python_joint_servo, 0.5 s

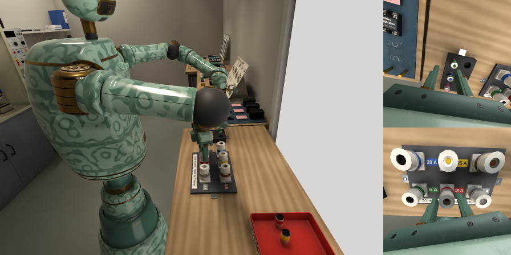R joints 88 24 -111 109 100 -83 -71, 377 -77 75, 0 0 -100, 5 -100 0, 43. L joints 98 30 -119 80 -102 75 -166, 530 201 107, 0 0 -100, -21 -98 0, 38. Torso joints 402. Base. Camera 234 -763 563, 13 88 -46, 98 -18 -6
right.servo_j([1.532, 0.421, -1.938, 1.900, 1.737, -1.445, -1.231])
right.gripper.move(0.043)
left.servo_j([1.711, 0.515, -2.077, 1.390, -1.781, 1.314, -2.899])
left.gripper.move(0.038)
torso.move(0.402)
base.move(0.000, 0.000, 0.000)

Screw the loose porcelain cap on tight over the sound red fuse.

right.servo_j([1.501, 0.429, -1.901, 1.899, 1.730, -1.486, -1.817])
right.gripper.move(0.003)
left.servo_j([1.710, 0.515, -2.077, 1.389, -1.781, 1.314, -2.900])
